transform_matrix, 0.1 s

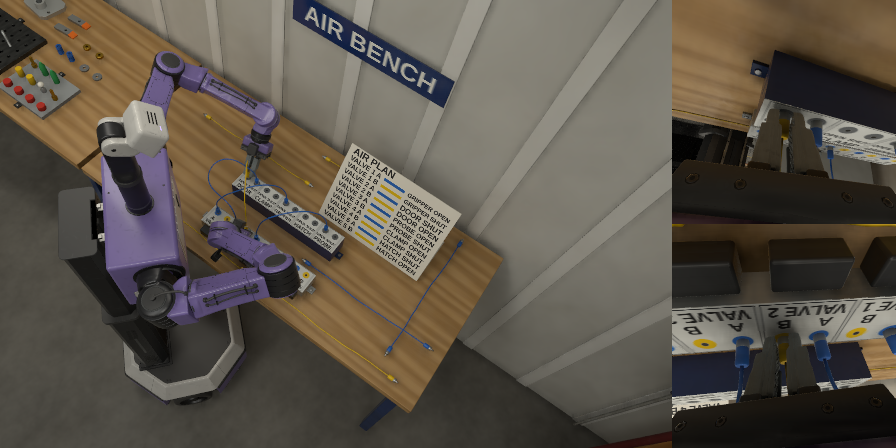R 308 84 62, 35 43 -84, -78 63 0, 13. L 361 299 92, -37 -45 -81, 78 -63 0, 13. Base. Camera 244 -744 1657, 20 44 -87, 97 -24 11
right matrix: -0.522 -0.780 0.345 0.308 -0.652 0.626 0.428 0.084 -0.550 -0.002 -0.835 0.062; gripper: 0.013
left matrix: 0.508 0.777 -0.372 0.361 0.630 -0.629 -0.455 0.299 -0.588 -0.004 -0.809 0.092; gripper: 0.013
base: 0.000 0.000 0.000

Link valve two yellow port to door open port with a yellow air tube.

right matrix: -0.520 -0.780 0.348 0.307 -0.650 0.626 0.431 0.084 -0.554 -0.002 -0.832 0.063; gripper: 0.000
left matrix: 0.509 0.778 -0.369 0.362 0.630 -0.629 -0.456 0.300 -0.587 -0.001 -0.810 0.093; gripper: 0.000
